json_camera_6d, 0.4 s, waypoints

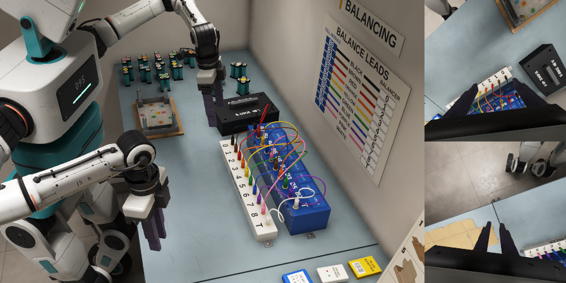R -122 220 984, 8 79 61, 25 -61 75, 24. L 13 -90 1368, 14 79 59, 22 -61 76, 100. Base. Camera 982, 0 -78 -63
{"right": {"position": [-0.122, 0.220, 0.984], "rotation": [-0.966, -0.086, 0.246, 0.246, -0.609, 0.754], "gripper": 0.024}, "left": {"position": [0.013, -0.090, 1.368], "rotation": [-0.966, -0.019, 0.258, 0.216, -0.608, 0.764], "gripper": 0.100}, "base": [0.000, 0.000, 0.000]}

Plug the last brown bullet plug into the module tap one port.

{"right": {"position": [-0.122, 0.220, 0.984], "rotation": [-0.966, -0.086, 0.246, 0.246, -0.608, 0.755], "gripper": 0.024}, "left": {"position": [0.006, -0.095, 1.377], "rotation": [-0.965, -0.090, 0.246, 0.250, -0.605, 0.756], "gripper": 0.100}, "base": [0.000, 0.000, 0.000]}
